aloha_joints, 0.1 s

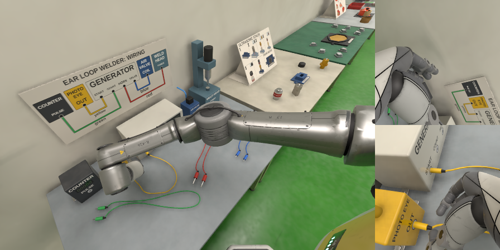R joints 77 2 -76 49 -139 83 -2, 726 115 78, 64 30 -71, -1 -92 -40, 14, tips 16 29 122, 18 71 124, 7 47 78, -11 44 70. L joints 14 54 38 121 -107 82 -73, 534 386 475, 62 -77 -13, -66 -61 44, 104, tips 9 10 133, 25 -112 135, 6 -113 135, -11 -113 131. Torso joints 745. Base. Camera 248 144 704, 54 -45 -71, -70 -71 -7
[0.237, 0.942, 0.671, 2.118, -1.874, 1.426, -1.266, 1.00, 0.009, 0.010, 0.133, 0.025, -0.112, 0.135, 0.006, -0.113, 0.135, -0.011, -0.113, 0.131, 1.350, 0.042, -1.322, 0.856, -2.426, 1.450, -0.035, 0.13, 0.016, 0.029, 0.122, 0.018, 0.071, 0.124, 0.007, 0.047, 0.078, -0.011, 0.044, 0.070, 0.745, 0.000, 0.000, 0.000]

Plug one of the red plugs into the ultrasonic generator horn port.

[0.238, 0.942, 0.670, 2.118, -1.876, 1.426, -1.264, 1.00, 0.009, 0.010, 0.133, 0.025, -0.112, 0.135, 0.006, -0.113, 0.135, -0.011, -0.113, 0.131, 1.344, 0.158, -1.358, 1.086, -2.417, 1.467, -0.029, 0.12, 0.016, 0.030, 0.122, 0.018, 0.072, 0.124, 0.007, 0.047, 0.080, -0.011, 0.044, 0.071, 0.745, 0.000, 0.000, 0.000]
